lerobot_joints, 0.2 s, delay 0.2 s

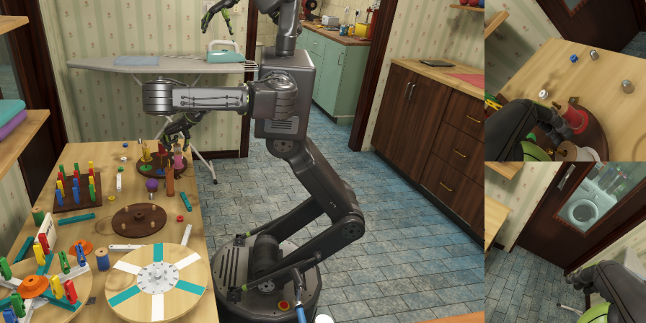R joints 46 111 3 115 114 -92 24, 287 -401 1206, 0 0 -100, 100 0 0, 96, tips 15 -12 123, 21 106 124, 4 106 125, -13 107 122, -28 104 102. L joints 92 16 -112 123 43 -84 115, 385 -6 841, 1 -2 -100, -100 5 -1, 42, tips 15 -18 124, 24 -76 126, 6 -75 125, -10 -41 61, -22 -40 55. Torso joints 372. Base. Camera 99 1139 1437, 3 -87 -49, -100 -6 5
{"right_j1.pos": 45.7, "right_j2.pos": 111.0, "right_j3.pos": 2.6, "right_j4.pos": 114.7, "right_j5.pos": 113.7, "right_j6.pos": -91.6, "right_j7.pos": 23.9, "right_grip.pos": 100, "right_thumb_x.pos": 14.9, "right_thumb_y.pos": -12.1, "right_thumb_z.pos": 123.1, "right_index_x.pos": 21.1, "right_index_y.pos": 105.7, "right_index_z.pos": 124.2, "right_middle_x.pos": 3.9, "right_middle_y.pos": 106.3, "right_middle_z.pos": 125.3, "right_ring_x.pos": -12.5, "right_ring_y.pos": 106.7, "right_ring_z.pos": 121.6, "right_little_x.pos": -28.2, "right_little_y.pos": 104.4, "right_little_z.pos": 102.2, "left_j1.pos": 91.9, "left_j2.pos": 15.6, "left_j3.pos": -112.0, "left_j4.pos": 123.3, "left_j5.pos": 42.9, "left_j6.pos": -83.8, "left_j7.pos": 114.9, "left_grip.pos": 44, "left_thumb_x.pos": 14.7, "left_thumb_y.pos": -18.3, "left_thumb_z.pos": 124.3, "left_index_x.pos": 23.6, "left_index_y.pos": -75.9, "left_index_z.pos": 125.7, "left_middle_x.pos": 6.1, "left_middle_y.pos": -74.9, "left_middle_z.pos": 125.1, "left_ring_x.pos": -9.8, "left_ring_y.pos": -40.9, "left_ring_z.pos": 60.8, "left_little_x.pos": -21.5, "left_little_y.pos": -39.8, "left_little_z.pos": 55.2, "t1.pos": 371.8, "forward.pos": 0.0, "left.pos": 0.0, "turn_left.pos": 0.0}

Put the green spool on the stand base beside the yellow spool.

{"right_j1.pos": 45.7, "right_j2.pos": 111.0, "right_j3.pos": 2.6, "right_j4.pos": 114.7, "right_j5.pos": 113.7, "right_j6.pos": -91.6, "right_j7.pos": 23.9, "right_grip.pos": 100, "right_thumb_x.pos": 14.9, "right_thumb_y.pos": -12.0, "right_thumb_z.pos": 123.1, "right_index_x.pos": 21.1, "right_index_y.pos": 105.6, "right_index_z.pos": 124.3, "right_middle_x.pos": 3.9, "right_middle_y.pos": 106.3, "right_middle_z.pos": 125.3, "right_ring_x.pos": -12.6, "right_ring_y.pos": 106.7, "right_ring_z.pos": 121.6, "right_little_x.pos": -28.2, "right_little_y.pos": 104.3, "right_little_z.pos": 102.2, "left_j1.pos": 94.7, "left_j2.pos": 17.9, "left_j3.pos": -109.4, "left_j4.pos": 124.8, "left_j5.pos": 46.4, "left_j6.pos": -84.0, "left_j7.pos": 112.4, "left_grip.pos": 44, "left_thumb_x.pos": 14.9, "left_thumb_y.pos": -18.0, "left_thumb_z.pos": 124.3, "left_index_x.pos": 23.6, "left_index_y.pos": -75.9, "left_index_z.pos": 125.7, "left_middle_x.pos": 6.1, "left_middle_y.pos": -75.3, "left_middle_z.pos": 125.1, "left_ring_x.pos": -9.8, "left_ring_y.pos": -40.8, "left_ring_z.pos": 63.7, "left_little_x.pos": -21.5, "left_little_y.pos": -39.7, "left_little_z.pos": 57.9, "t1.pos": 371.9, "forward.pos": 0.1, "left.pos": 0.0, "turn_left.pos": 0.0}
